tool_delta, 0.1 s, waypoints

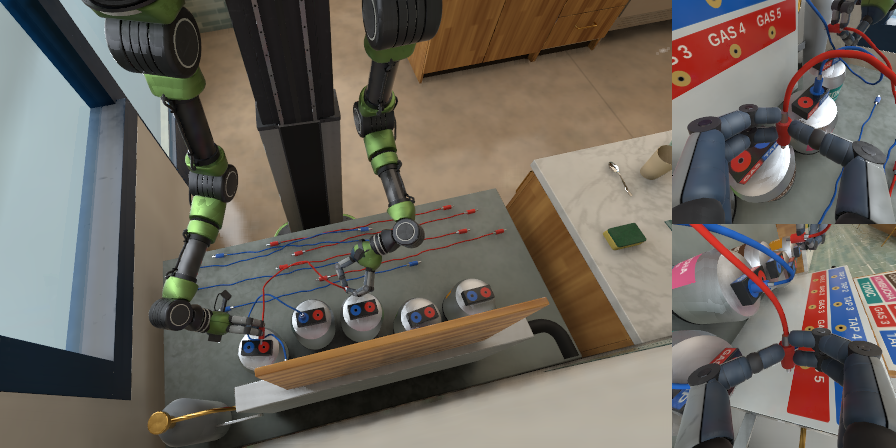R -222 991 200, 95 31 -9, 30 -95 -13, 5, tips 0 -8 126, 12 12 131, -12 16 131. L -4 997 304, -51 42 -75, -76 17 62, 6, tips 0 12 127, 12 -10 130, -12 -12 130. Base. Camera 1250, -3 89 46, 100 3 0

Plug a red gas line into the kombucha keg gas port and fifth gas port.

R469523565480519483495t500513491i500485490m500486492 L551527566509528485494t500485491i500511493m500513492 B500500500
